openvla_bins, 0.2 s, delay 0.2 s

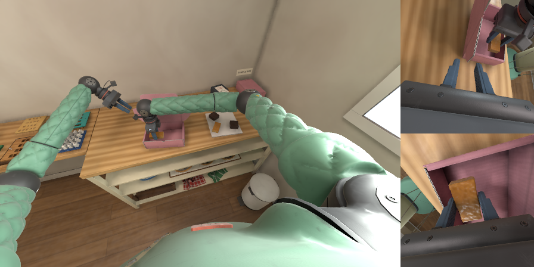R -273 7 825, -1 65 76, -7 -76 65, 43. L -432 -146 805, 67 50 56, 8 70 -71, 30. Base. Head -15 49. Camera 711, 1 -65 -76

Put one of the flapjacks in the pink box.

127 139 141 129 127 126 97 128 128 128 128 128 128 70 128 128 128 128 128
